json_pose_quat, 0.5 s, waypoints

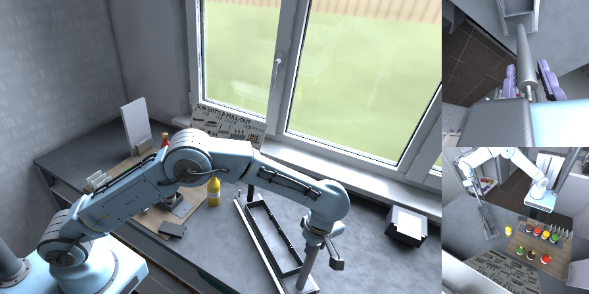R 400 -528 251, -1 0 -100, 83 -56 -1, 34. Base. Camera -80 -539 886, 69 43 -58, 54 -84 1
{"arm": {"position": [0.400, -0.528, 0.251], "rotation": [0.002, -0.882, -0.471, 0.002], "gripper": 0.034}, "base": [0.000, 0.000, 0.000]}

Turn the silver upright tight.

{"arm": {"position": [0.401, -0.532, 0.251], "rotation": [0.001, -0.828, -0.561, 0.003]}, "base": [0.000, 0.000, -0.001]}
